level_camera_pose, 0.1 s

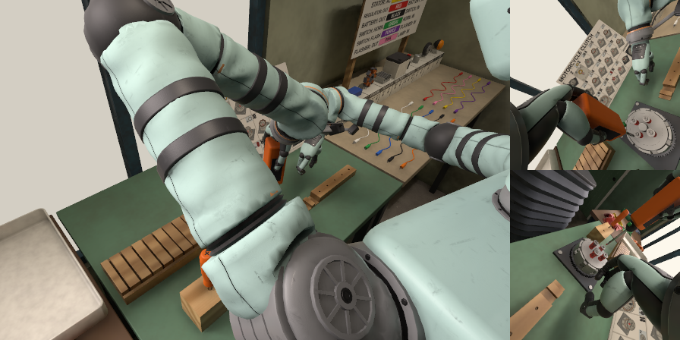R 180 593 700, 0 100 0, -65 0 -76, 15, tips 14 20 91, 14 59 92, 5 36 62. L 71 443 558, 2 100 0, 40 0 -92, 35, tips 3 -15 103, 22 -61 105, 7 -64 105. Base. Camera 709, 4 65 76, 100 -6 0
R545648425500600500435500424015t500500500i500500500m500500500 L518611390502600500540500408035t500500500i500500500m500500500 B500500500

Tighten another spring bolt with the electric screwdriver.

R545648425500600500435500424016t500500499 L518610389502600500538499408020t507476494i498509498m499513496
